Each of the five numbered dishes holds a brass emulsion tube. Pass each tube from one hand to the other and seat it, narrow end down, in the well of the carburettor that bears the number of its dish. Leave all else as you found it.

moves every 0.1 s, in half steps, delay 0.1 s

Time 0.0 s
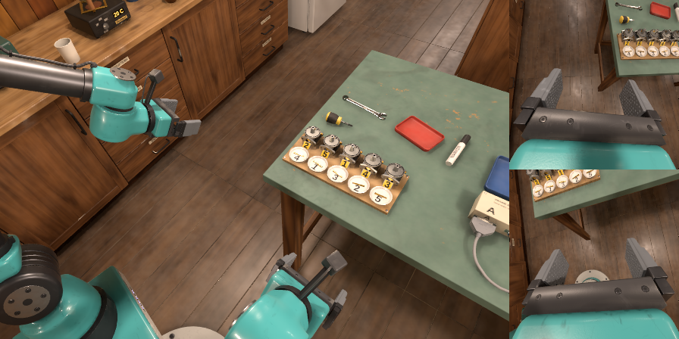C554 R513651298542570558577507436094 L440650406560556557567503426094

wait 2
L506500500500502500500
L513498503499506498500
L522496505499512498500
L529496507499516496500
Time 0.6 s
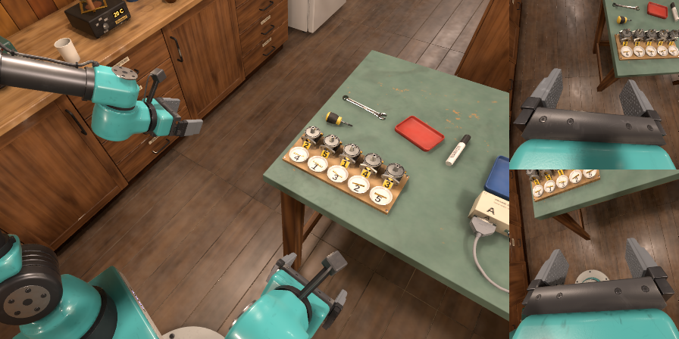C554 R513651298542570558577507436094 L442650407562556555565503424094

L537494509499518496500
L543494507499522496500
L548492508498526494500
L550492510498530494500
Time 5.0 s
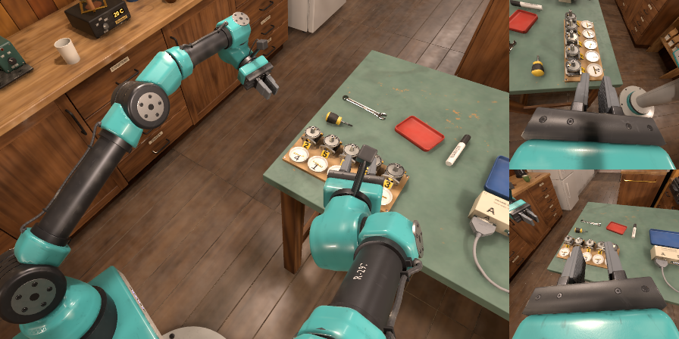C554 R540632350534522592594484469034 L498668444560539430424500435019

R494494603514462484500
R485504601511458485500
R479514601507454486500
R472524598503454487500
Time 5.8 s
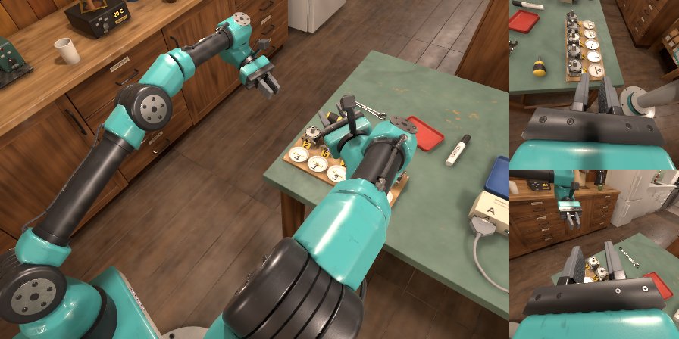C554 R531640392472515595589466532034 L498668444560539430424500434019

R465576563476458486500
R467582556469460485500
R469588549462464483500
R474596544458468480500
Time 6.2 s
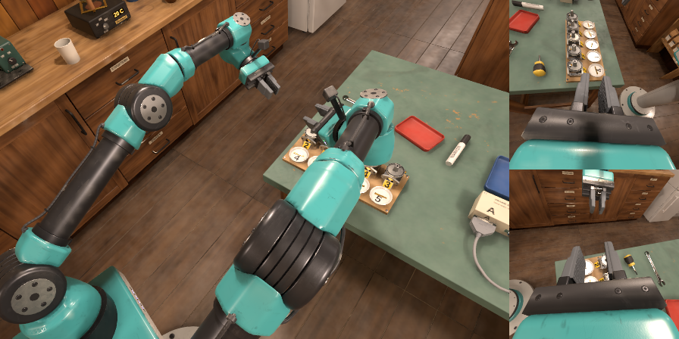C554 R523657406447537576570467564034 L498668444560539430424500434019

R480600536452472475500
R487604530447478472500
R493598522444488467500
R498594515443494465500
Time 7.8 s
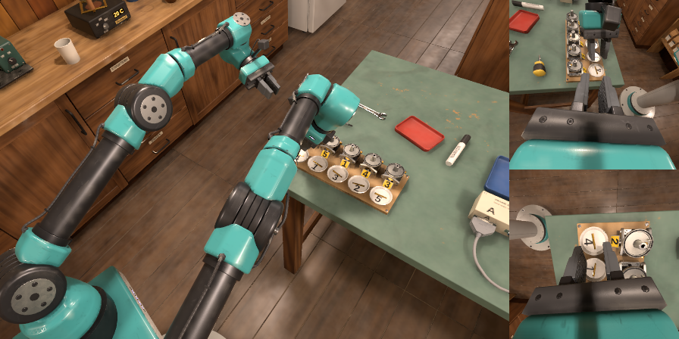C554 R519692415462590522549500587025 L498668444560539430424500434019

R486536504502502499500
R483540505
R483536505
R485532506
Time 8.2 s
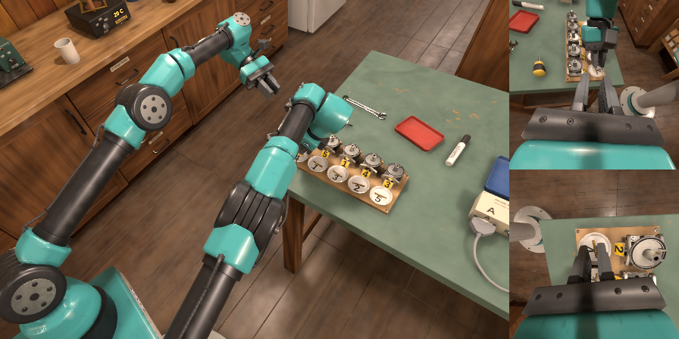C554 R516700415462590523550499587014 L498668444560539430424500434019

R491524504
R493518504
hold
R498504501
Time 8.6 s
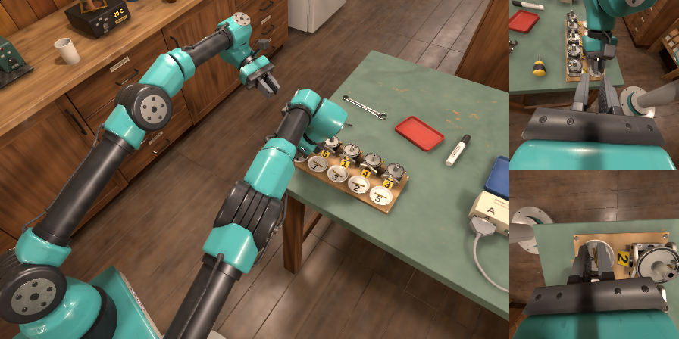C554 R514704416462590523550499587014 L498668444560539430424500434019

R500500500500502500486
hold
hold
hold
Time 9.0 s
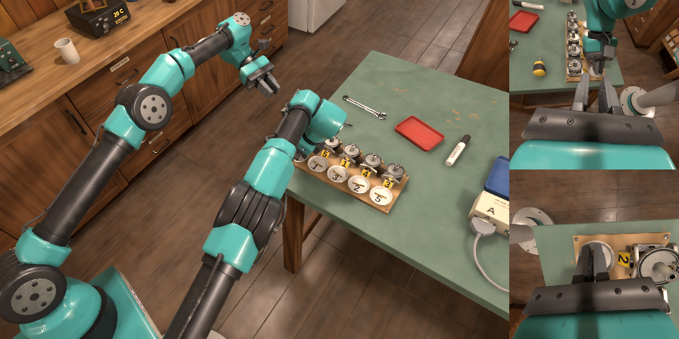C554 R514704417462590523551499586004 L498668444560539430424500434019

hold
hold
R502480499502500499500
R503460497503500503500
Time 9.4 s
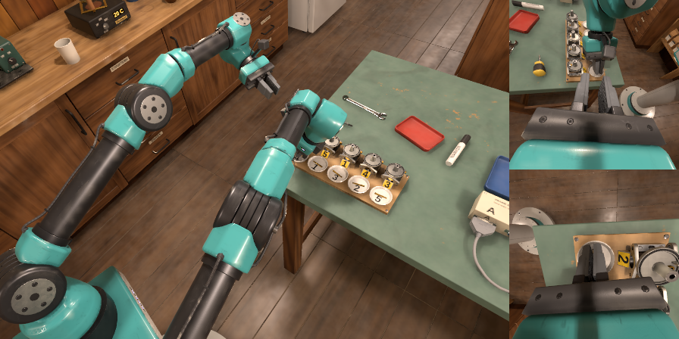C554 R514704417462590523551499586003 L498668444560539430424500434019

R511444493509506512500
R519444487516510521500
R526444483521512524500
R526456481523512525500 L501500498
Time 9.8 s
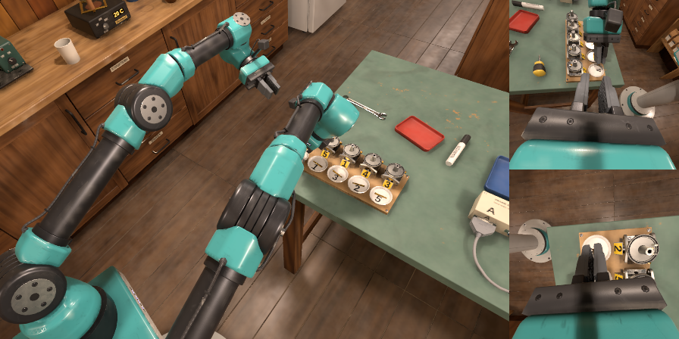C554 R517692414455583533555497583005 L498668444560539430424500435019

R526458481524512527500 L512500482
R526458481524512527500 L528500466
R528458482524512527500 L547500444
R528458482522512527500 L560498429
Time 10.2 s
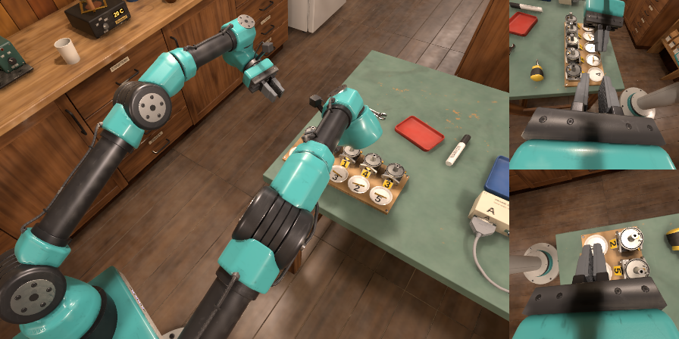C554 R523683410444566551563494577004 L503668439560539430424500435019

R528456480522512527500 L566498419
R528458480524512527500 L566500421
R530456480524512527500 L566500419
R528458480521512525500 L563500424
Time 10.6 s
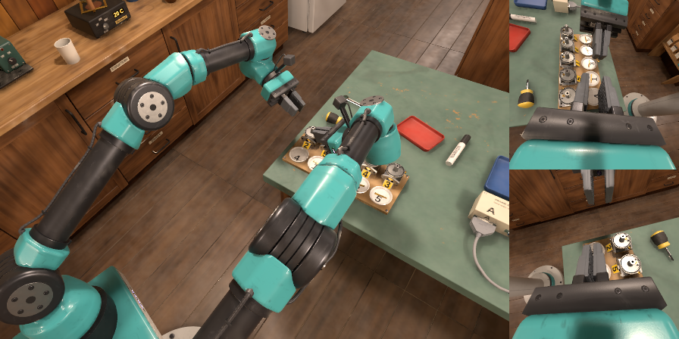C554 R529674406438544565571495570004 L517668422560539430424500435019

R526460481521510524500 L550500437
R523468486518508520500 L536502455
R513482493509506512500 L519500478
R503494497503502505500
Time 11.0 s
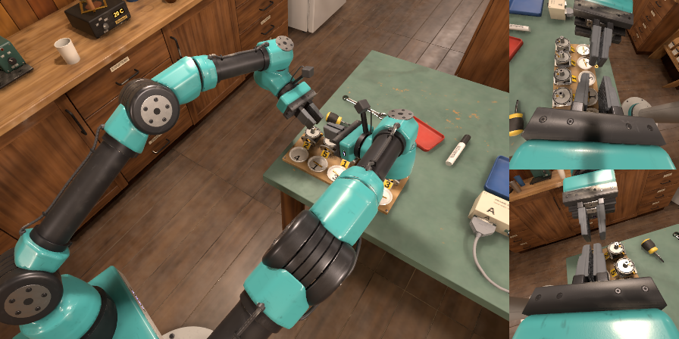C554 R534666403437525574576498565004 L527668410560539430424500434019

hold
hold
L508506490500500500496
R500500500 L517512477
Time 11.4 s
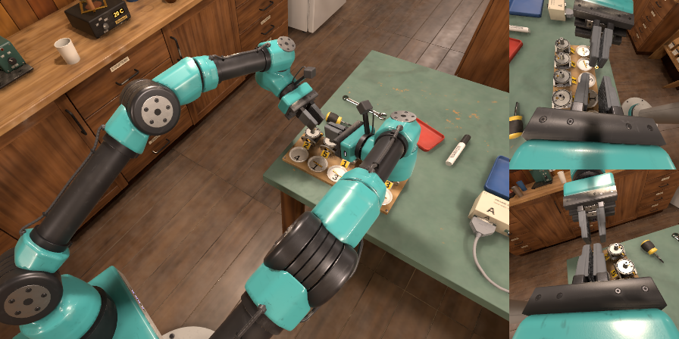C554 R534666403437523574576499565004 L527668410560539430425500434019

L518512475
L512508484
R500500500 L506504492
hold
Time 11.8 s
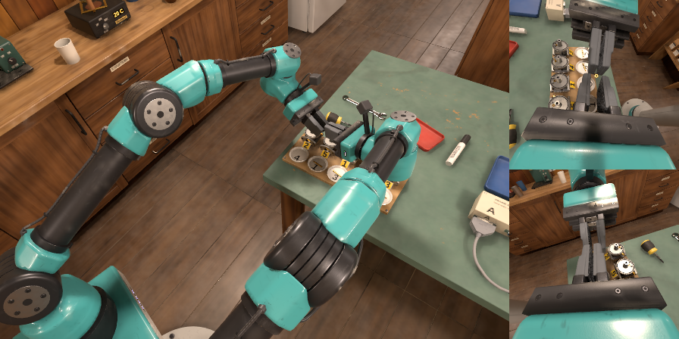C554 R534666403437523574576499565004 L531670405560539430424500434015

hold
L500500500500500500486
hold
hold
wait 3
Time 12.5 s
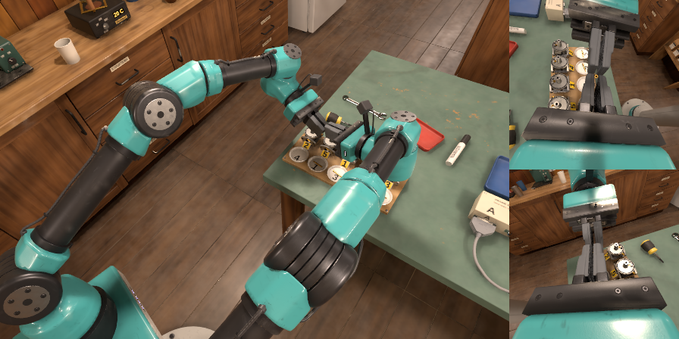C554 R534666403437524574576499565004 L531670405560539430424500434005

hold
hold
R500500500500500500514
hold
hold
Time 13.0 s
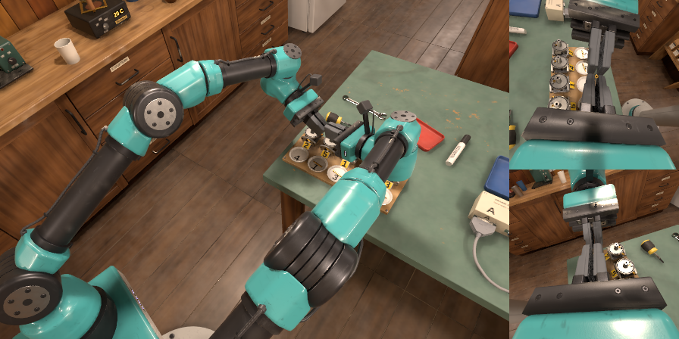C554 R534666403437524574576499565009 L531670405560539430424500434004

hold
R506498492 L498498507500498500500
R517494479 L492492517503496503500
R534494462497500497500 L500494516504490509500
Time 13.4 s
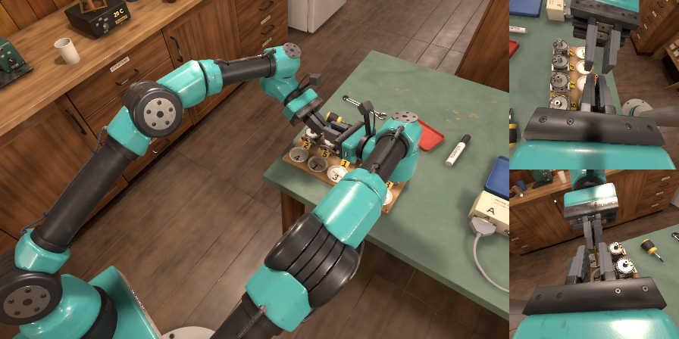C554 R535666401437524574576499565018 L530670406561539431425500434004

R552500445492500492500 L520506505508482514500
R563506434487500489500 L535516493511476520500
R566508429484500488500 L541518489512474522500
R568510428484500488500 L543518489512474522500
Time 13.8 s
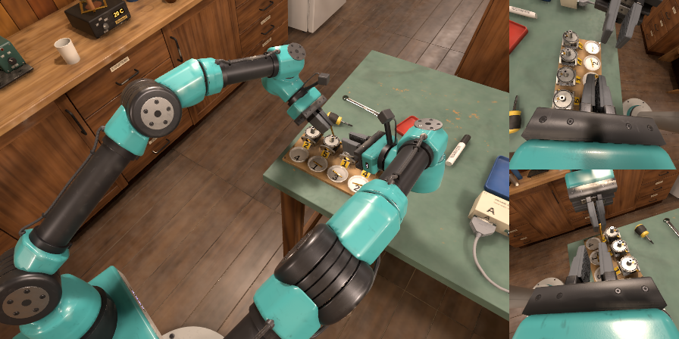C554 R547666389439532573576498565018 L535672407564551443435496424004

R567510431484500488500 L541520491512476522500
R559508441486500487500 L541518489512476522500
R544508455489500490500 L541520489512474522500
R524506473493500496500 L541518489512474522500
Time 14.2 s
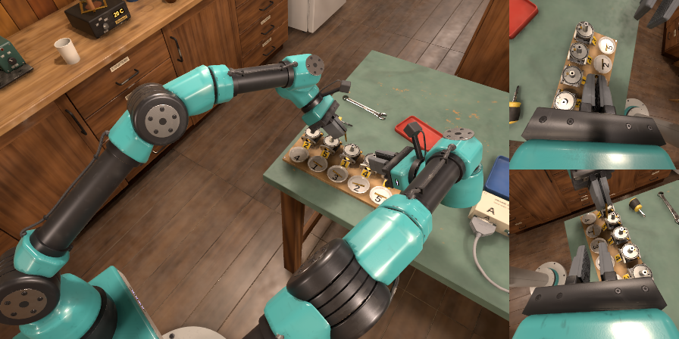C554 R560668375443545569576498565018 L544675405564565459451493413004

R512502489 L541518489511474520500
R502500499499500498500 L541518489511474520500
L541518489512474522500
L539516490512474522500
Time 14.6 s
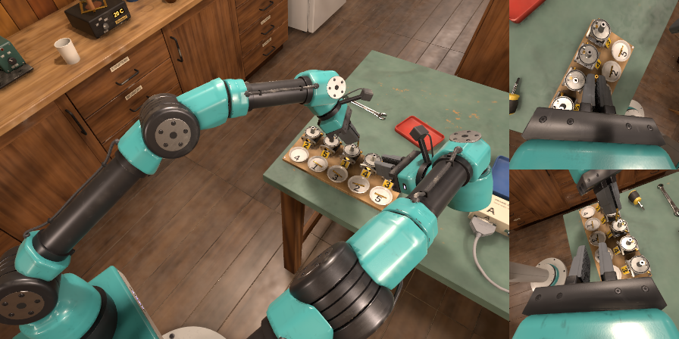C554 R562668373444548568576499565018 L553679403559577476470494405004

L539518490512474522500
R500500500 L537516490511476520500
L535516491511478518500
L525512493507484513500
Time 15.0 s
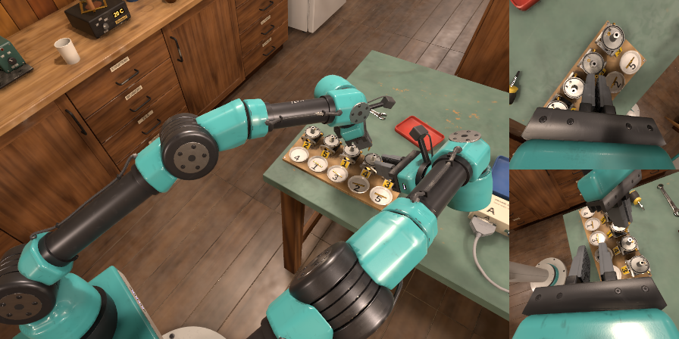C554 R562668373444548568576498565018 L561682401549587493489498401004

L513506495504492507500
hold
hold
L506508500500498500500
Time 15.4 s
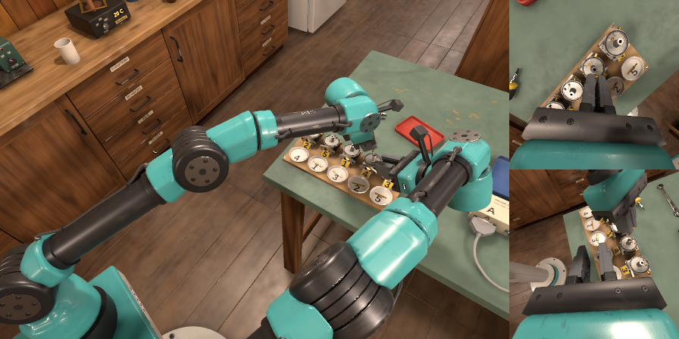C554 R562668373444548568576498565018 L563684400545589498494500400004

L512514499
L510516499
L504512499
R500500500 L500512500
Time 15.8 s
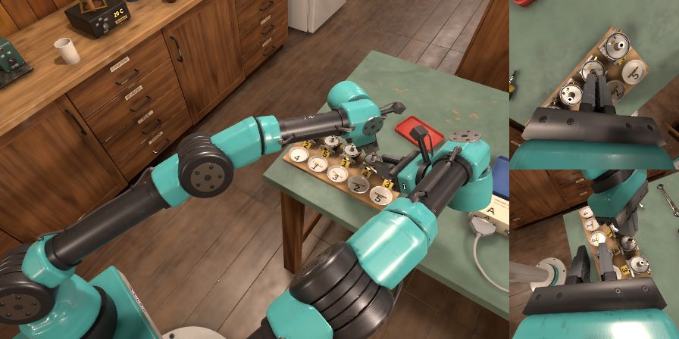C554 R562668373444548568576498565018 L565686400545589498495500400004

L500510500
L501508502
L500504500
hold
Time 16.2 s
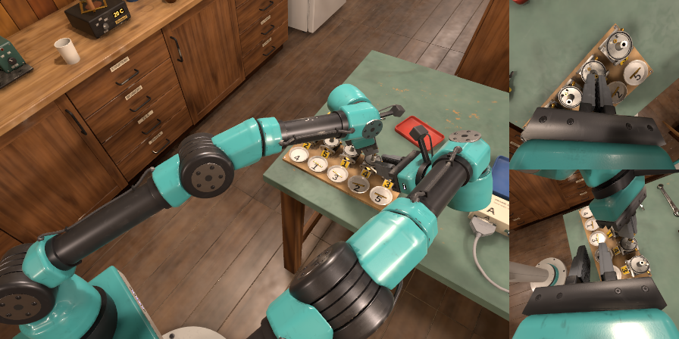C554 R562668373444548568576498565018 L565688400545589498495500400004

hold
L500506500
L500514500
L501518502
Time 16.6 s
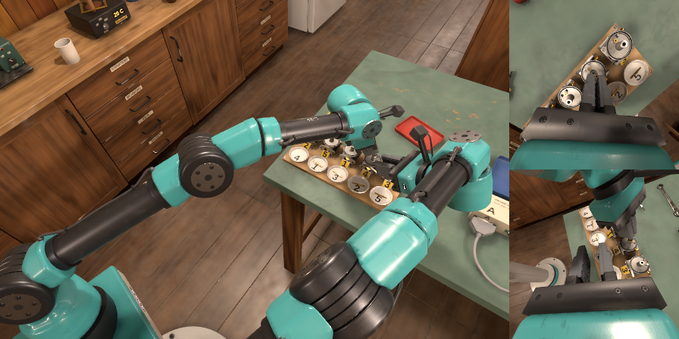C554 R562668373444548568576498565018 L565689400545589498495500400004

L500520500
L500526500
L498532501
L498530501
